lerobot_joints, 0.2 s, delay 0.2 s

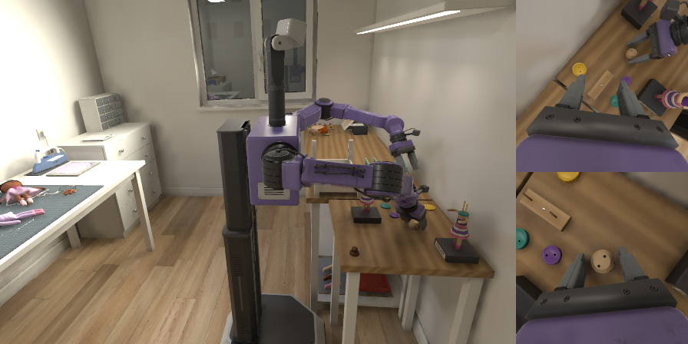R joints 91 15 60 83 61 35 31, 588 43 806, 41 40 -82, 70 -72 0, 59. L joints 108 57 64 90 106 59 -56, 605 231 965, 28 -50 -82, -87 -49 0, 59. Torso joints 733. Base. Camera 134 -1096 1482, -14 92 -37, 99 13 -5
{"right_j1.pos": 90.8, "right_j2.pos": 14.9, "right_j3.pos": 60.2, "right_j4.pos": 82.5, "right_j5.pos": 61.1, "right_j6.pos": 35.4, "right_j7.pos": 31.1, "right_grip.pos": 62, "left_j1.pos": 108.0, "left_j2.pos": 56.8, "left_j3.pos": 64.1, "left_j4.pos": 89.8, "left_j5.pos": 106.1, "left_j6.pos": 59.4, "left_j7.pos": -56.2, "left_grip.pos": 63, "t1.pos": 733.2, "forward.pos": 0.0, "left.pos": 0.0, "turn_left.pos": 0.0}

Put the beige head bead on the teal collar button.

{"right_j1.pos": 90.3, "right_j2.pos": 14.6, "right_j3.pos": 60.1, "right_j4.pos": 82.0, "right_j5.pos": 60.7, "right_j6.pos": 35.1, "right_j7.pos": 31.4, "right_grip.pos": 20, "left_j1.pos": 108.0, "left_j2.pos": 56.8, "left_j3.pos": 64.1, "left_j4.pos": 89.8, "left_j5.pos": 106.2, "left_j6.pos": 59.4, "left_j7.pos": -56.3, "left_grip.pos": 63, "t1.pos": 733.2, "forward.pos": 0.0, "left.pos": 0.0, "turn_left.pos": 0.0}
